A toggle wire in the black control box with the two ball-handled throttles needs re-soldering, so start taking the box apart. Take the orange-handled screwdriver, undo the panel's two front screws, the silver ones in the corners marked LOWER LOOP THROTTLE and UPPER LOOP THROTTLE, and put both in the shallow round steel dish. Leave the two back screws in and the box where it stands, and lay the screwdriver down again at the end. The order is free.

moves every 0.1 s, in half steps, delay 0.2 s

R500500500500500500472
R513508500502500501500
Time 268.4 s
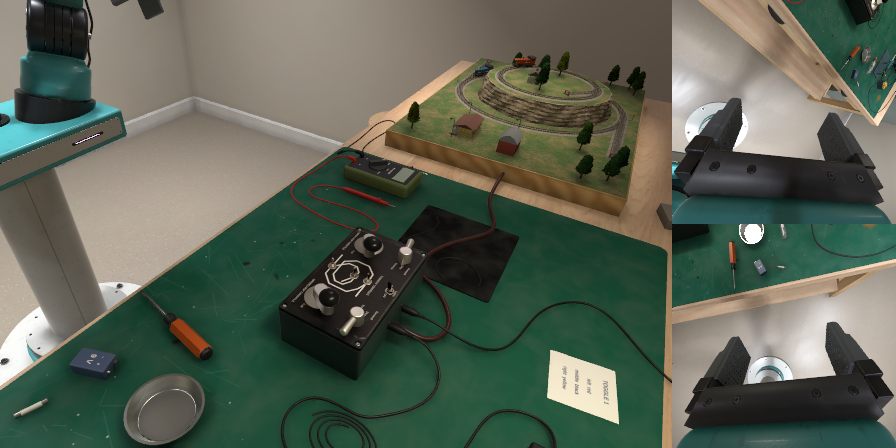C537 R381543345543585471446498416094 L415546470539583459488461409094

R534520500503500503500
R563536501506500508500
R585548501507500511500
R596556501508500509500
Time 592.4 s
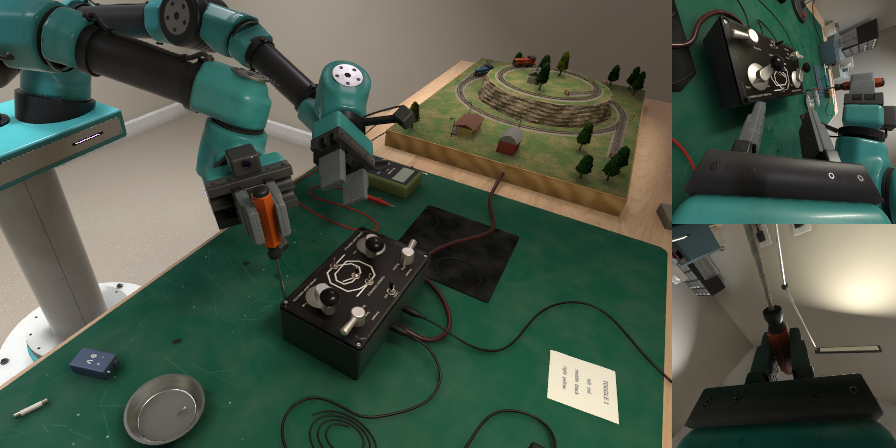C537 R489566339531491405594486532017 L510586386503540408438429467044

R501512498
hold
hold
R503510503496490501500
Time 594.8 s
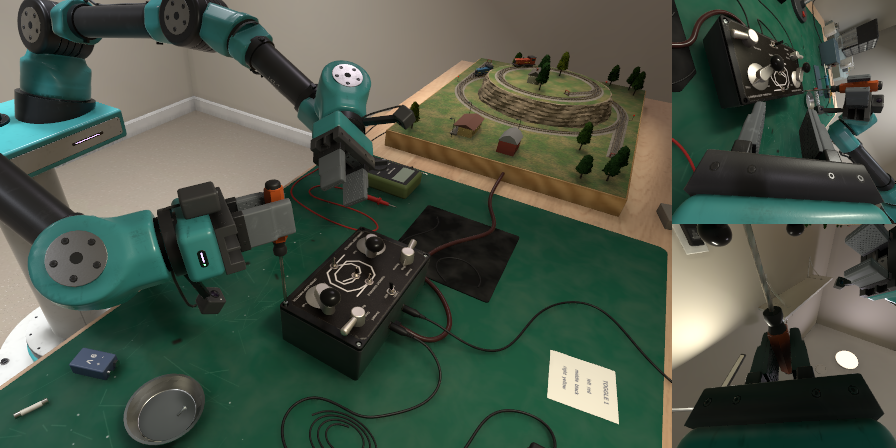C537 R493567349589492544457516589017 L510586386504540408438429467044

R499490504
R502486501500506500500
R503490497504516499500
R504494493507530498500
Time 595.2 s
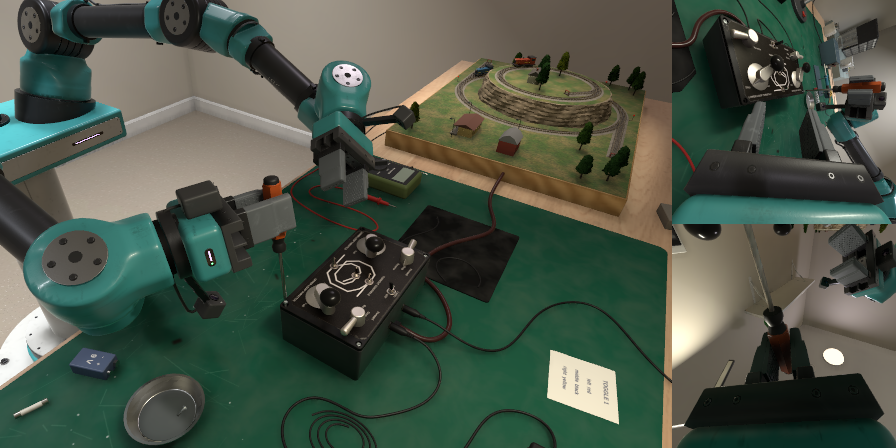C537 R493565349588492547455517587017 L510586386503540408438429467044

R503498490508542496500
R503498490508548496500
R504500489509550499500
R502500488509550497500
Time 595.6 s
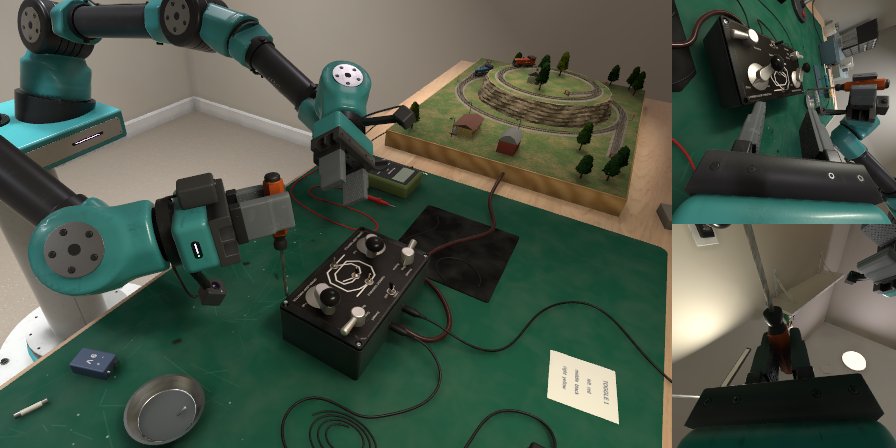C537 R493565347597487522480513597017 L510586386503540408438429467044

R500500487509548497500
R499500489509550497500
R499500489509552497500
R497500489509552497500
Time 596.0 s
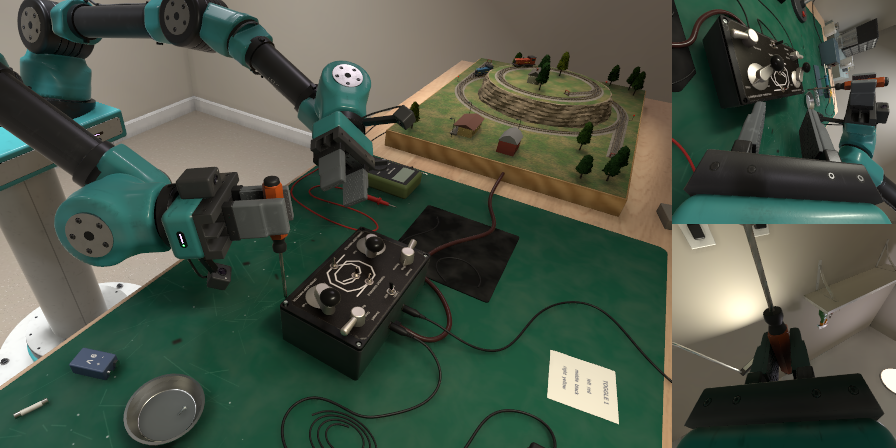C537 R493565344597484485517506598017 L510586386503540408438429467044

R495498488510554495500
R495498488510554495500
R495500490512554495500
R493500489513558493500
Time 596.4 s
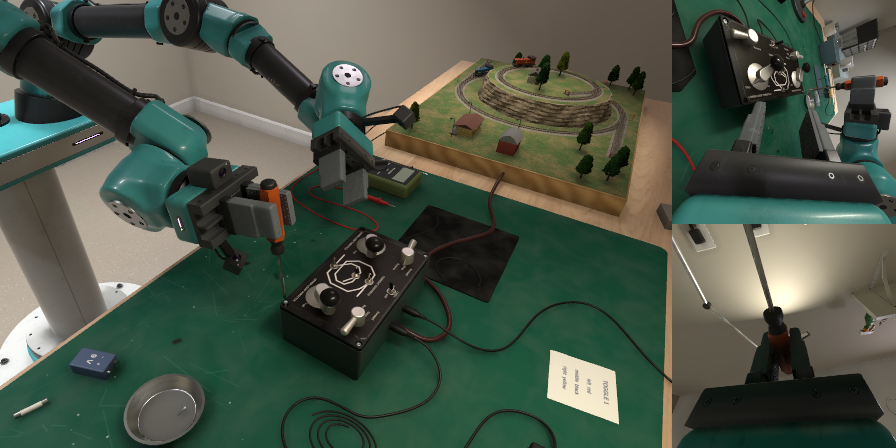C537 R492565342583483448553499585017 L510586386503540408438429467044

R491502489511562493500
R488504490511564493500
R487504494513562493500
R489504496510550495500
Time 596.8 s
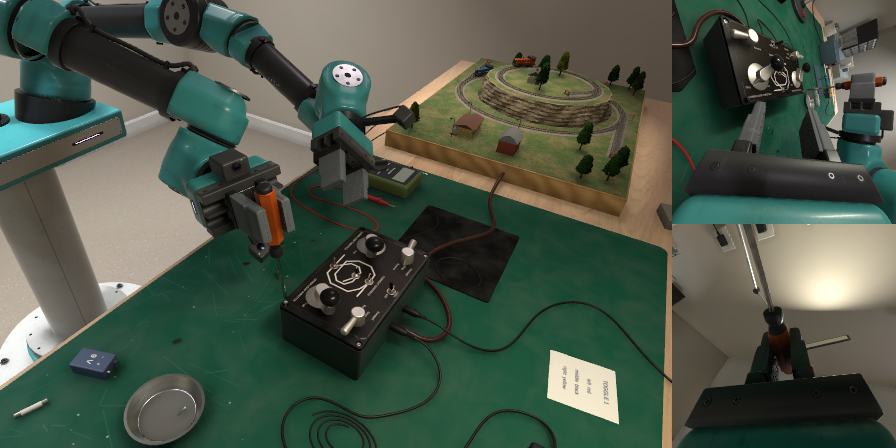C537 R490565339546486412587488547017 L510586386504540408438429467044

R492508498508536496500
R494514498503520499500
R498516499500506500500
hold
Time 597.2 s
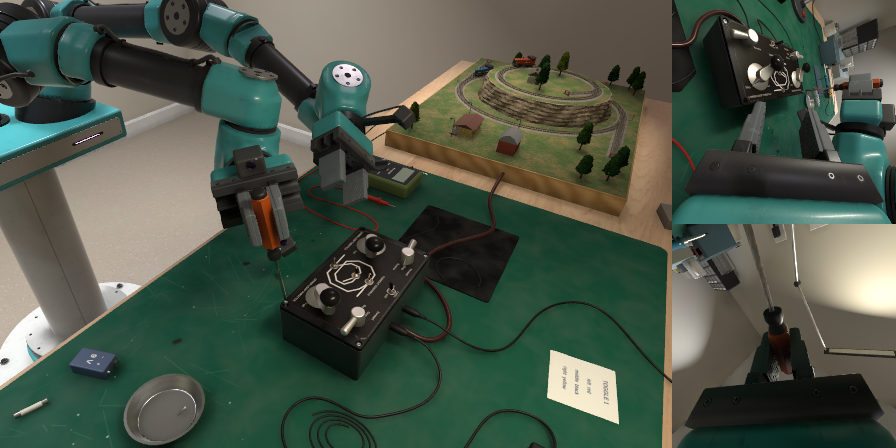C537 R488567339525490404595485526017 L510586386504540408438429467044

R500512500500500500500
hold
hold
hold
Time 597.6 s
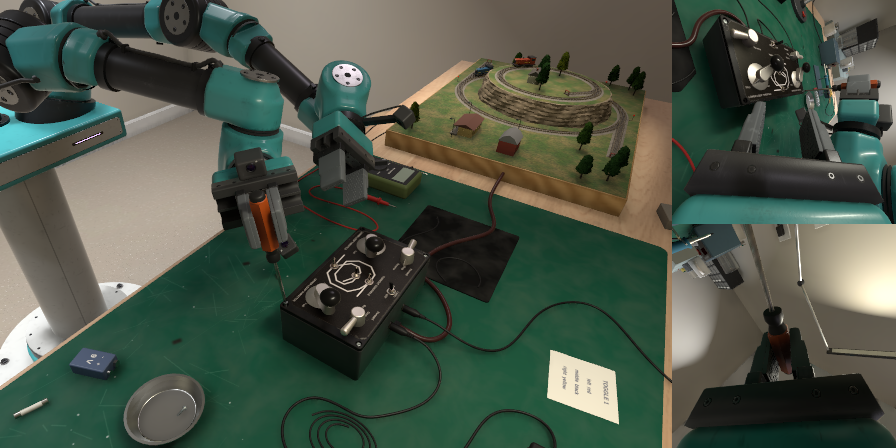C537 R488567339524490404595484526017 L510586386503540408438429467044

R504510501497490503500
R507510504492476504500
R509510505492460504500
R511510505492448506500
R513510506489442507500
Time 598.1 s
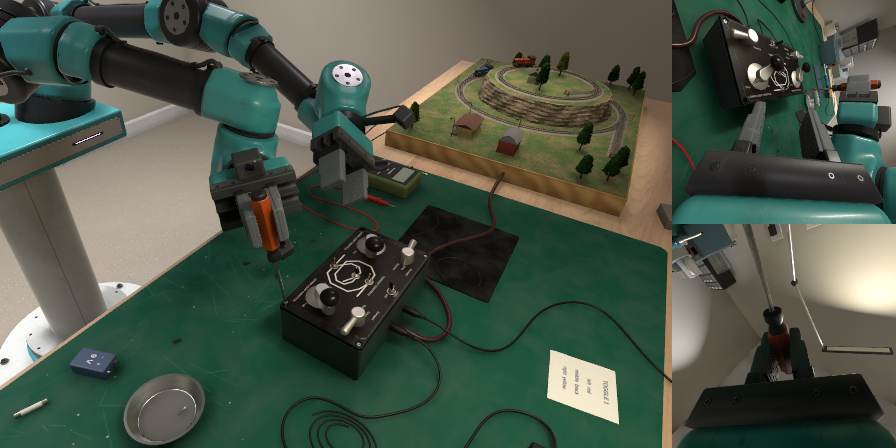C537 R489567340536487408592486537017 L510586386503540408438429467044

R512510508489438509500
R510510507489438509500
R510510509489438507500
R507510511489442507500
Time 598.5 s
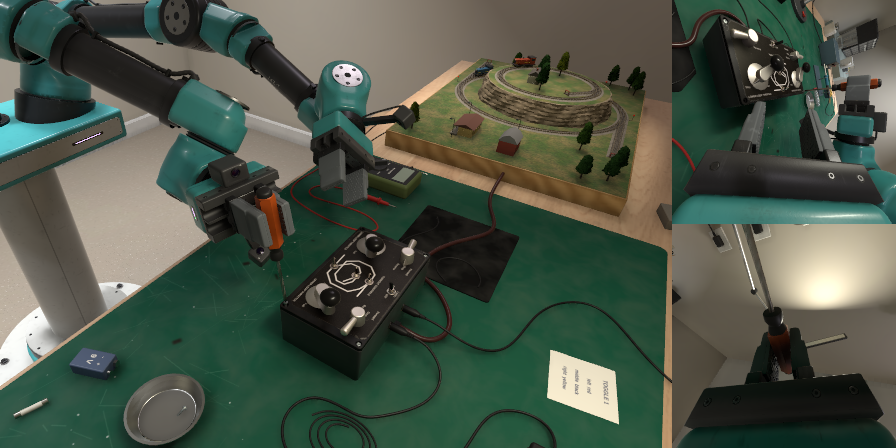C537 R491567341572482432568494573017 L510586386503540408438429467044

R507510513487444507500
R505510512487446507500
R503510511489446507500
R502512513489446507500
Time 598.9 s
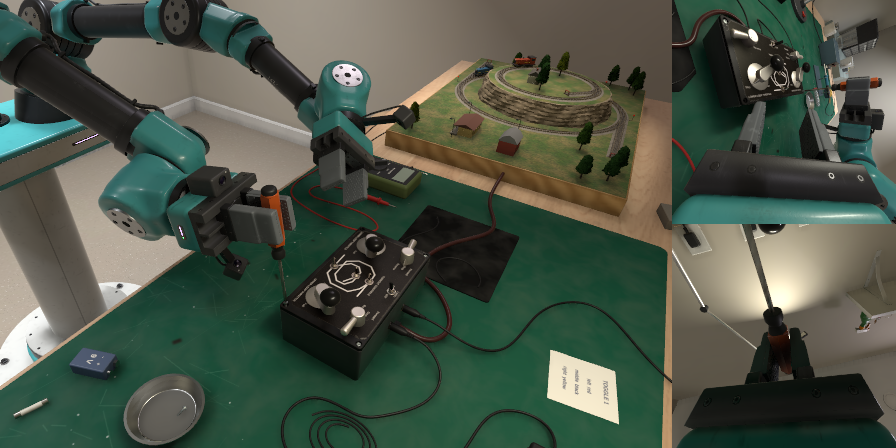C537 R493567343593482469532502595017 L510586386503540408438429467044

R502512513487448507500
R500512513487446507500
R498512512490446505500
R496512511490450505500
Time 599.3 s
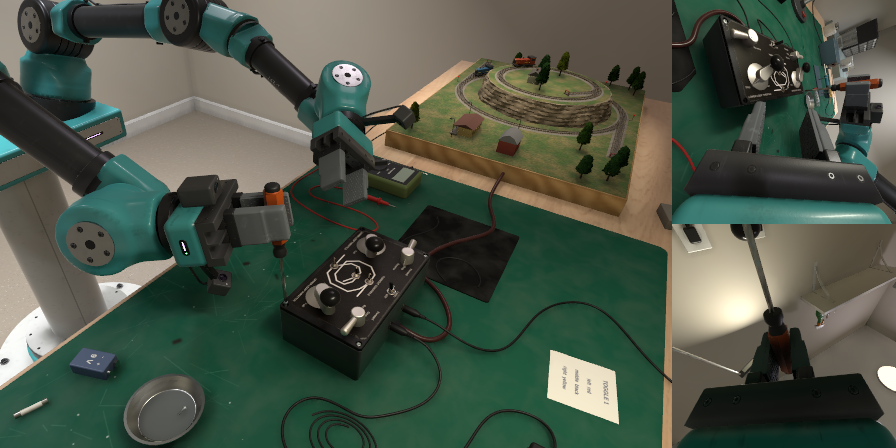C537 R493567346599485507494510599017 L510586386504540408438429467044

R496512511488452505500
R495512509491460503500
R496510507493474502500
R497502503497486501500
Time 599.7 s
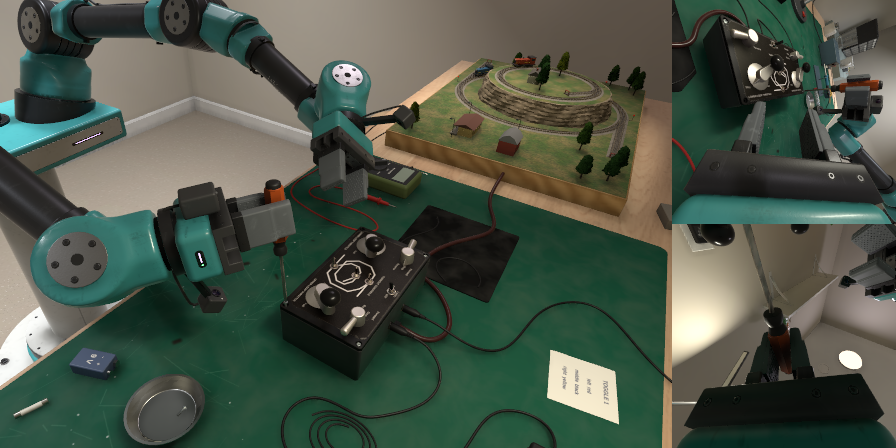C537 R493567349590490543459516590017 L510586386504540408438429467044

R499490502
R502486501500504500500
R503490497503516499500
R504494493507530498500
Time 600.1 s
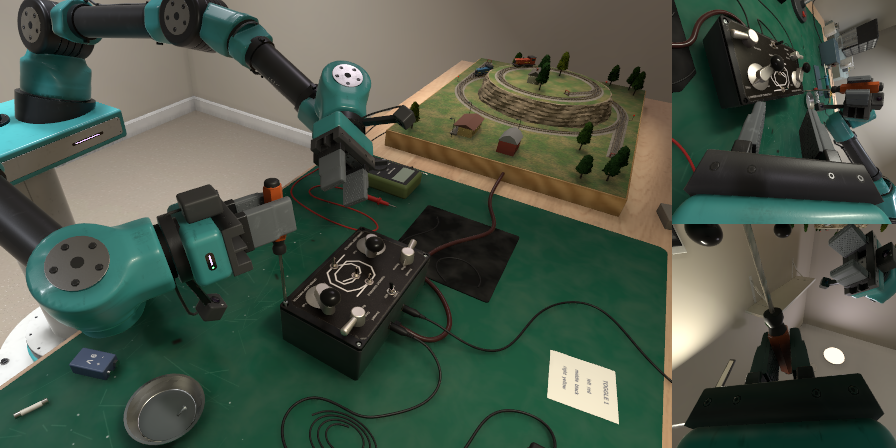C537 R492566349586491550452518586017 L510586386503540408438429467044

R503496490508542496500
R503498490508548496500
R503502490509550499500
R502500488509550499500
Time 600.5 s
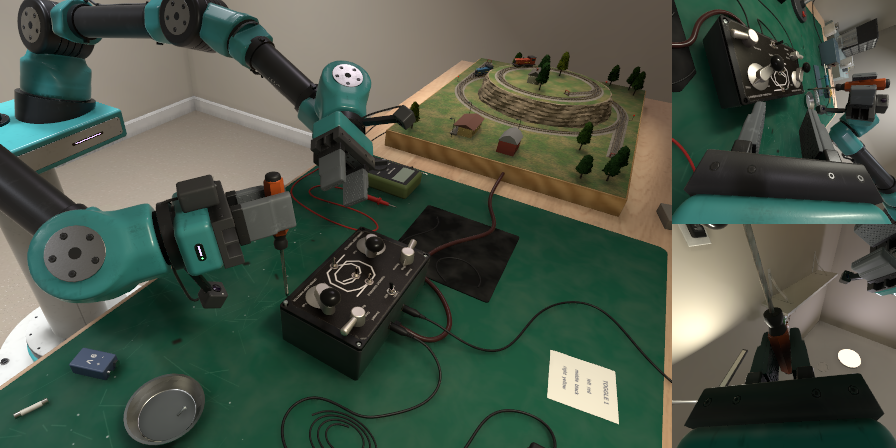C537 R493565347595486527475514596017 L510586386503540408438429467044

R500500487509550497500
R500500487509550497500
R499500489509550497500
R497498489510552495500
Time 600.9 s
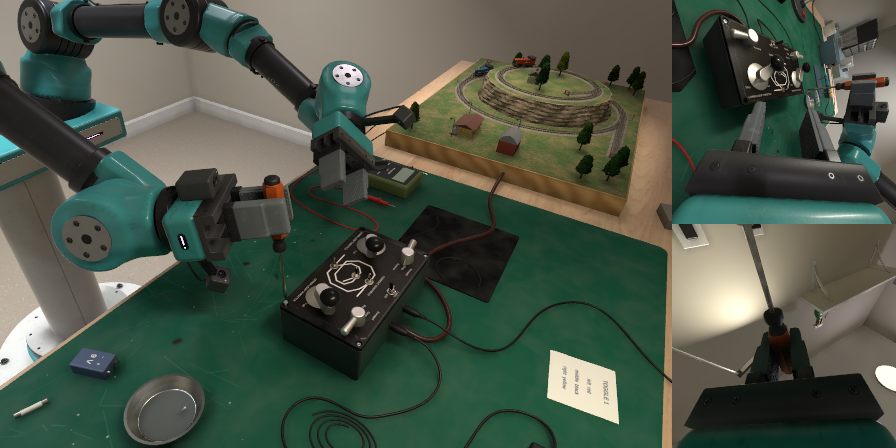C537 R493565344597483485517507598017 L510586386503540408438429467044

R497498489510554495500
R495500490510554495500
R493500489512554495500
R493500489513558493500
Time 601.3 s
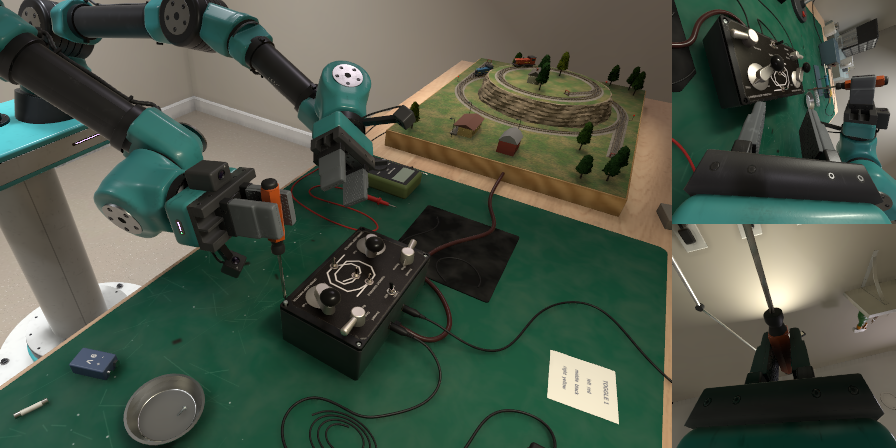C537 R492565342583482448553499585017 L510586386503540408438429467044

R491502489511562493500
R488504490513564493500
R488504492513560493500
R489506496510552495500
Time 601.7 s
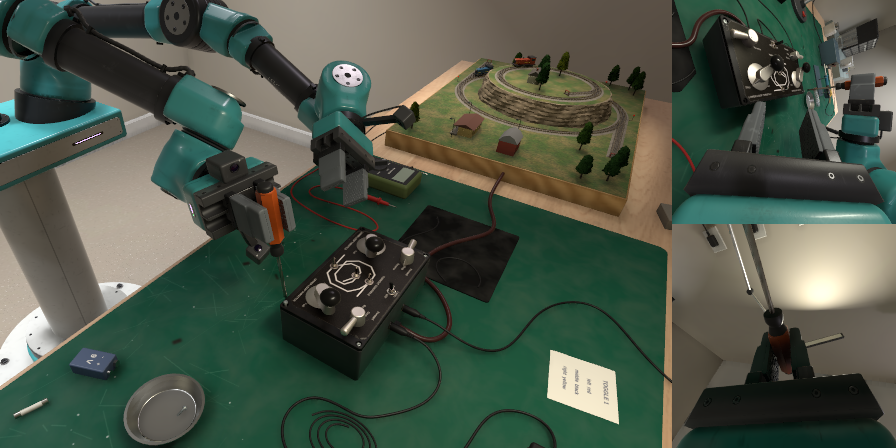C537 R490565340556484419581490558017 L510586386504540408438429467044

R490506497508538496500
R496502501503520499500
R498500499
hold
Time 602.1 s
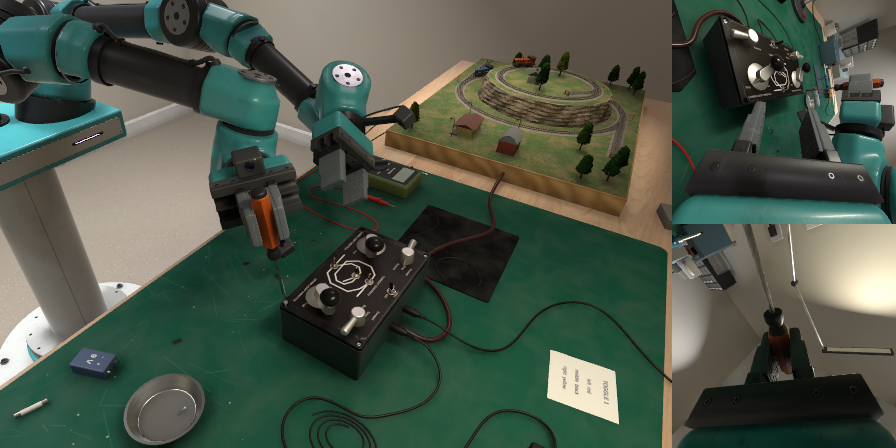C537 R488566339525490404595484527017 L510586386504540408438429467044

hold
R502510501
R502516501
R500512500
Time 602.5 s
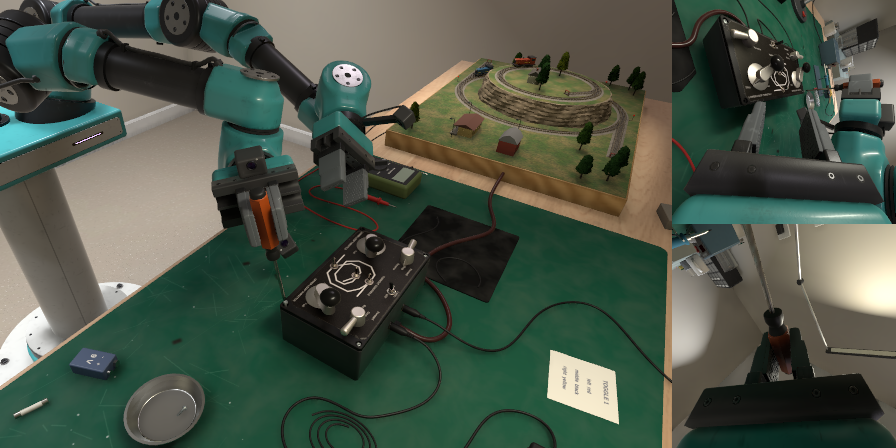C537 R488567339524489404595485526017 L510586386503540408438429467044

R500512500500500500500
hold
hold
R504510501497490501500
R507510504495476503500
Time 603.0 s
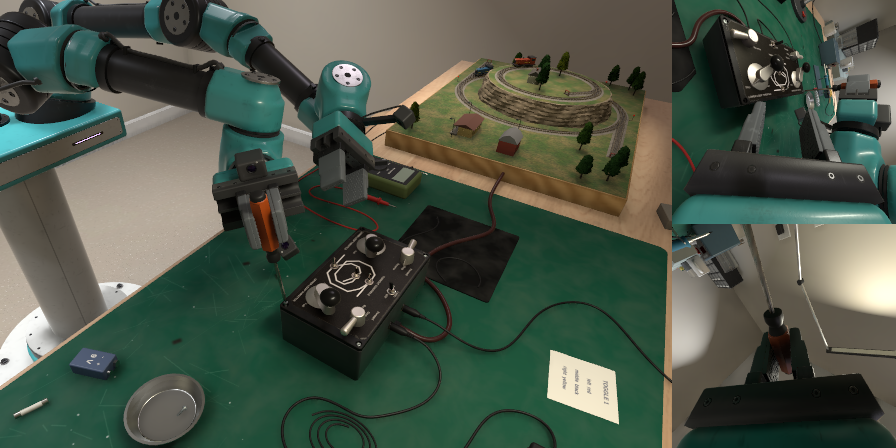C537 R488567339524489404595484526017 L510586386503540408438429467044

R509510505492460504500
R511510505490448505500
R511510505489442507500
R512510508489438509500
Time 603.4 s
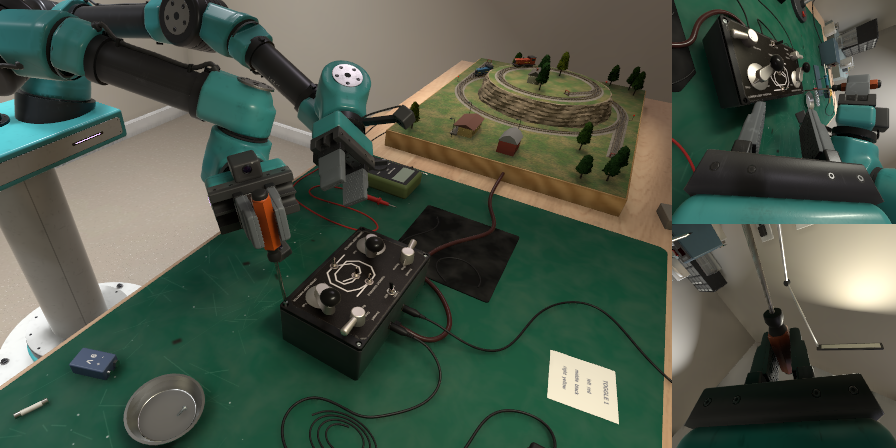C537 R489567340544484412588487546017 L510586386503540408438429467044

R512510510489438509500
R509510511489440509500
R507510511489442507500
R507510513489444507500
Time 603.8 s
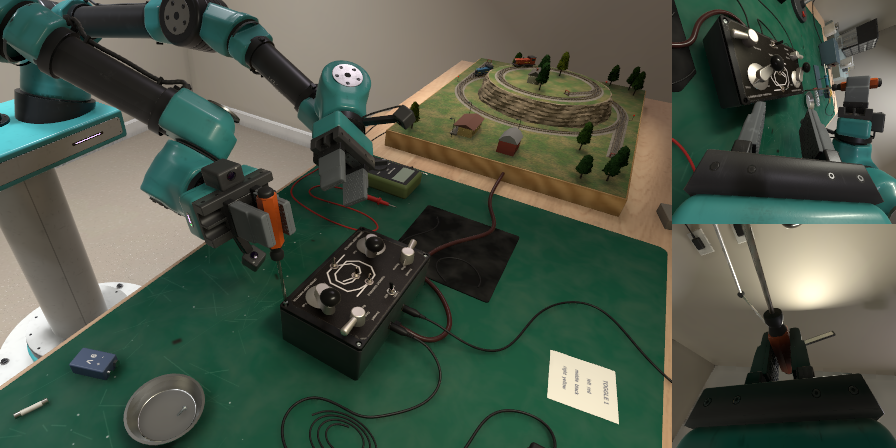C537 R492567342579481441559496580017 L510586386503540408438429467044

R505510512489446509500
R503512511489446507500
R502512513489448507500
R500512513489448507500
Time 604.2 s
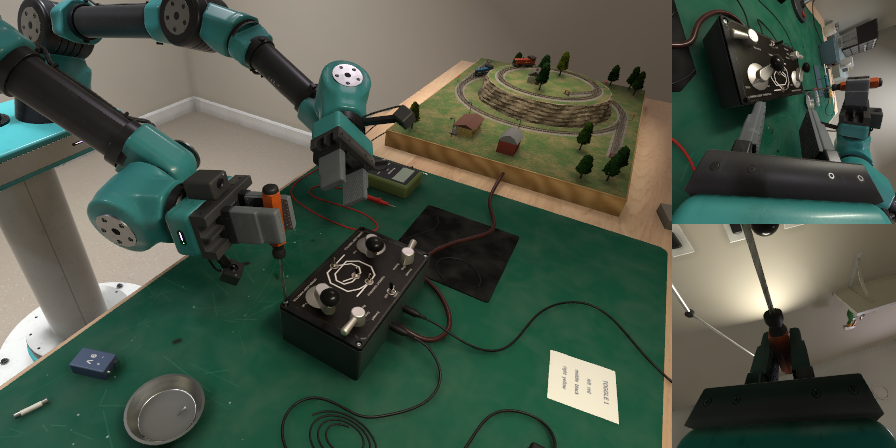C537 R493567344596481479523505597017 L510586386504540408438429467044

R500512513489448507500
R498512512490446505500
R496512511490450505500
R496510511490454505500
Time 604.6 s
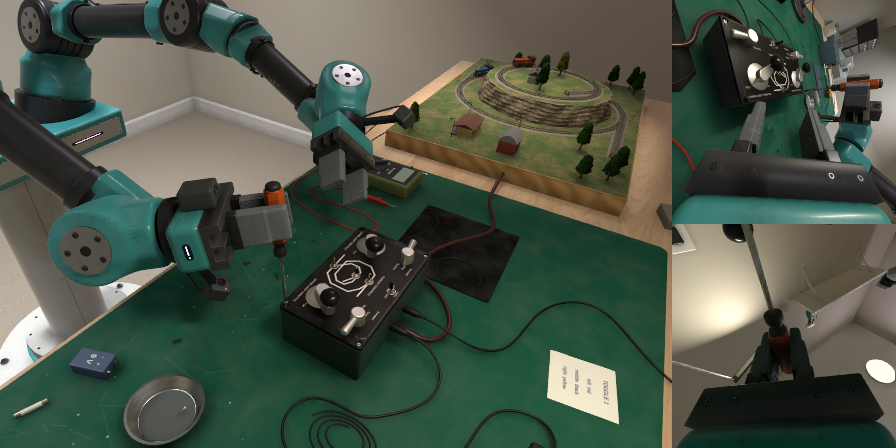C537 R493567347597485517484512598017 L510586386504540408438429467044

R496512507492462504500
R496510505495472503500
R497502503497484501500
R499490504
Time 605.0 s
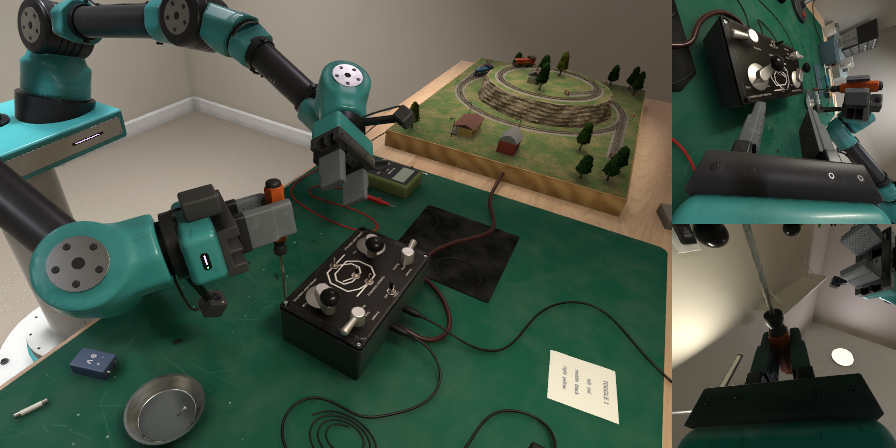C537 R493567349588490547455517588017 L510586386504540408438429467044

R502486501500506500500
R503488497503516499500
R504494493505530497500
R503496490508542496500
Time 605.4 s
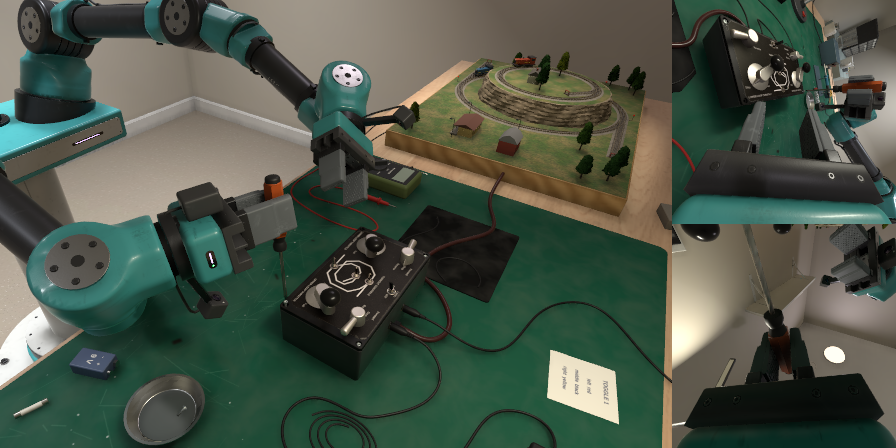C537 R493565349588490547455517588017 L510586386503540408438429467044

R501498490508548496500
R504500489509550497500
R504500489509552497500
R500500487509552497500
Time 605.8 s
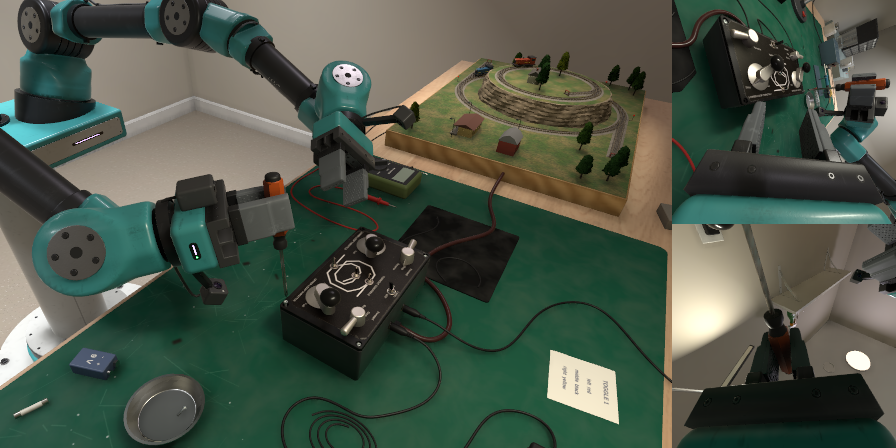C537 R493565347597485518484513598017 L510586386503540408438429467044

R500498487509552497500
R500500487509550497500
R497500489510552495500
R495500488510554495500
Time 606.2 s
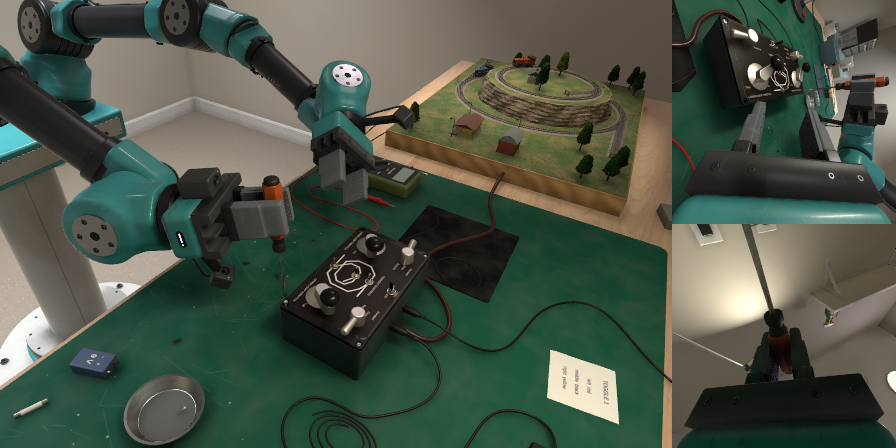C537 R493565344596482479522505597017 L510586386503540408438429467044

R495500490510554495500
R495500490510556495500
R493498489512558495500
R490502491513562493500
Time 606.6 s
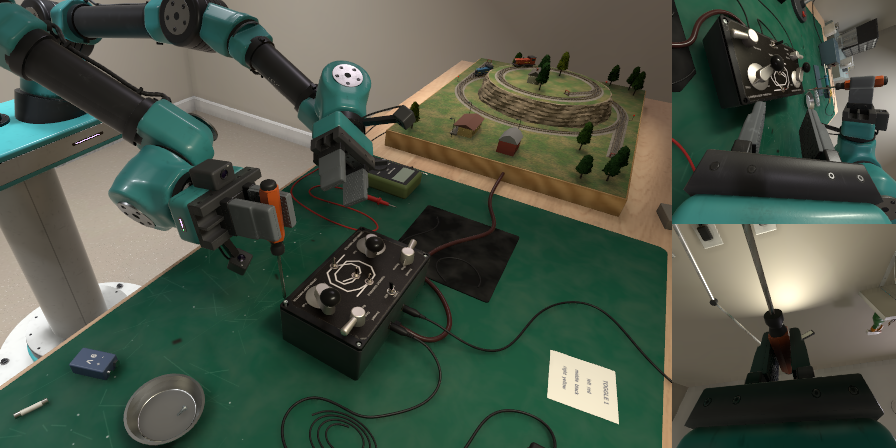C537 R492565342580481443558497582017 L510586386503540408438429467044

R488504490513566493500
R490506493513562493500
R489504495510550495500
R490508497506536495500
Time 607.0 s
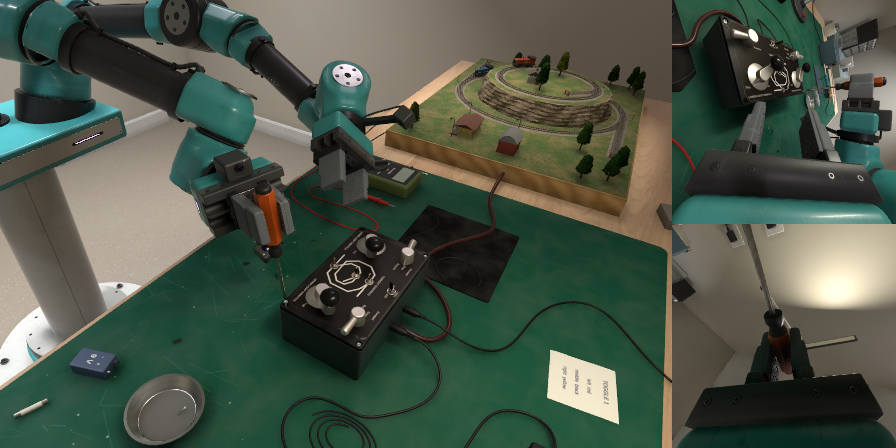C537 R489566339540486409590487541017 L510586386504540408438429467044

R496514501
R499516502500504500500
hold
hold
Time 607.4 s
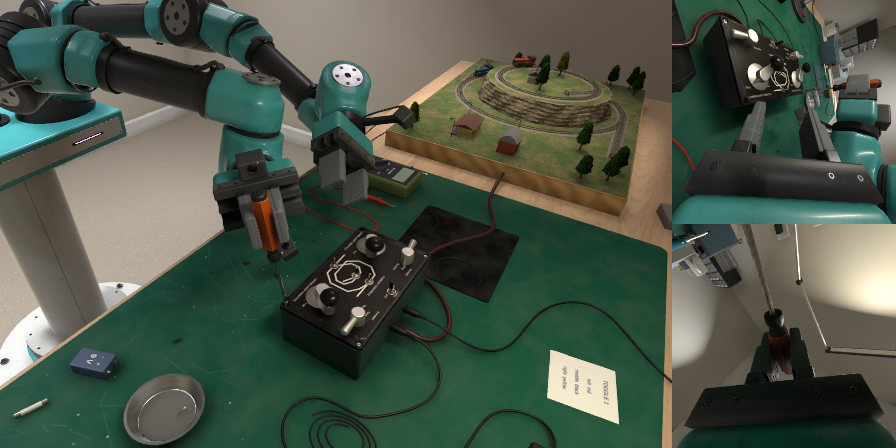C537 R488567339524488404595484526017 L510586386503540408438429467044

R504510501497490501500
R505510504495476503500
R509510505492460504500
R511510505489448507500
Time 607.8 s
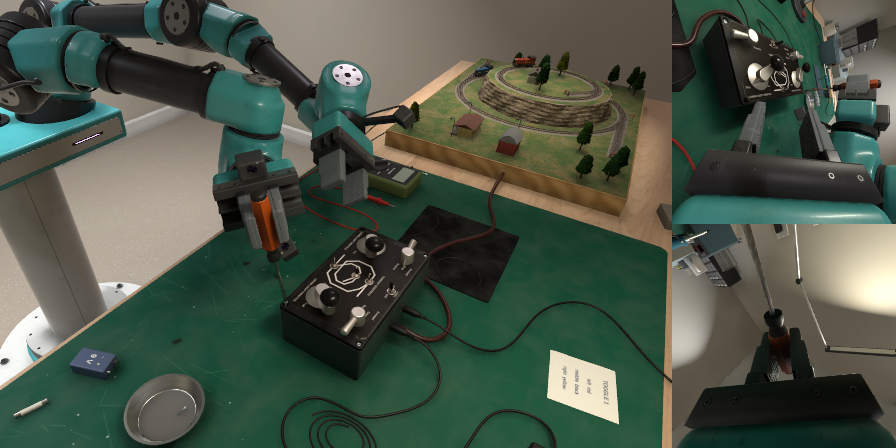C537 R488567339529487405594485531017 L510586386503540408438429467044

R513510506489442507500
R512510508489438507500
R512510510489436509500
R509510511489438509500
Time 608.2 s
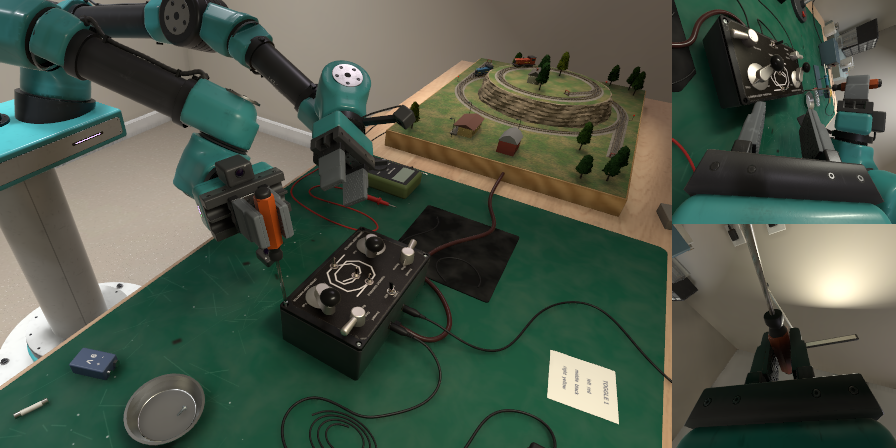C537 R491567341562481424576491565017 L510586386503540408438429467044

R507510511489440509500
R507510513489442509500
R504510514489446507500
R502510513489446507500
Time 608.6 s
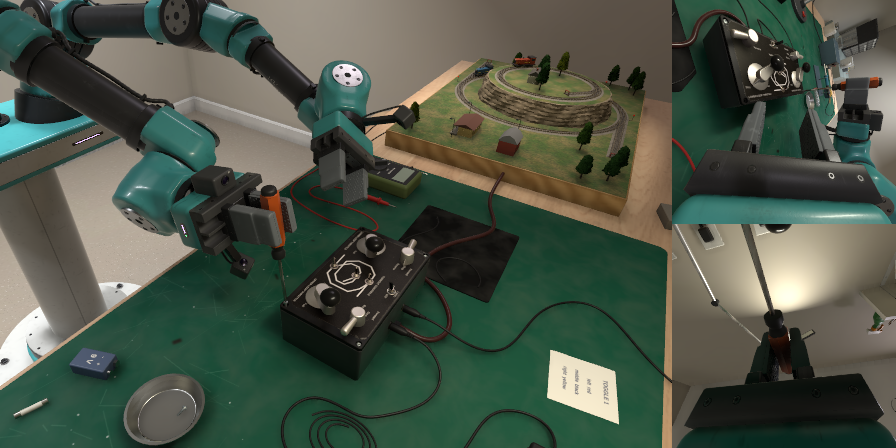C537 R493567343590480461540501592017 L510586386504540408438429467044

R500510513489446507500
R500510513490446505500
R498510512490448505500
R498510512490448505500
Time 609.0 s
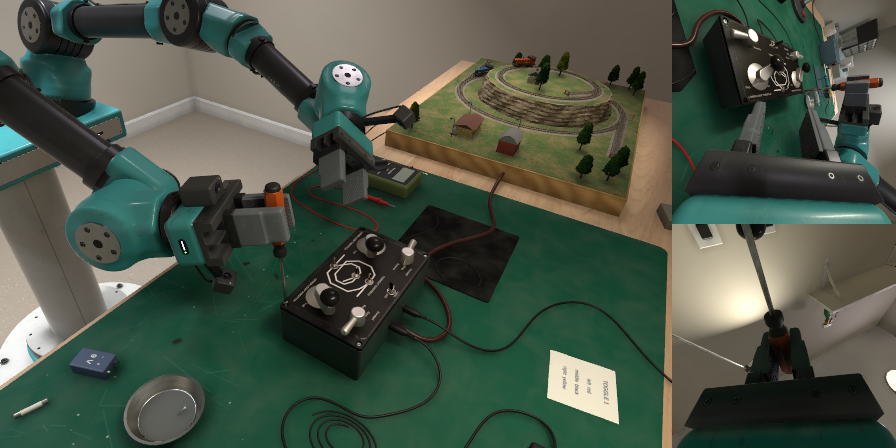C537 R493567346598482499502509600017 L510586386504540408438429467044

R496510511490450505500
R496510511490454505500
R496510507492464504500
R496510505493474502500
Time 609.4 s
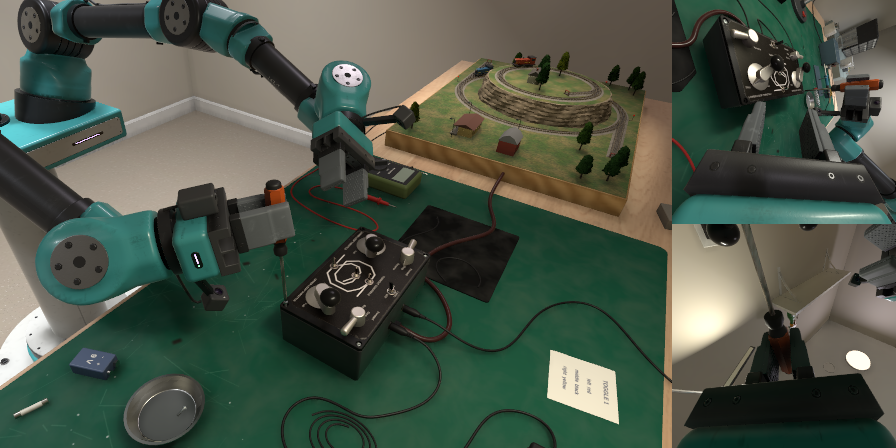C537 R493567348591488539463515591017 L510586386504540408438429467044

R496502505496484501500
R499490504
R502484501500504500500
R503488497504516499500
